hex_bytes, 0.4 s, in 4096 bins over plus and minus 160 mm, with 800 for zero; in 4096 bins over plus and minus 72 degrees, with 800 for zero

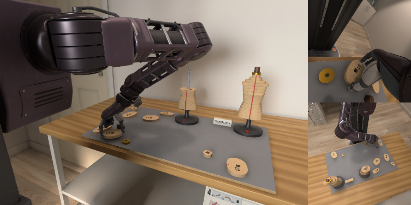R -162 326 648, -1 100 5, -95 0 -30, 46, tips 13 -1 105, 13 77 105, 5 37 52, -8 36 47, -19 35 43. Base. Camera 360, 0 31 95, 100 1 0

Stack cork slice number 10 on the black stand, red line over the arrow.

7DE7B780581283EA749EA800800800800800800800800800800800800800800800800800800
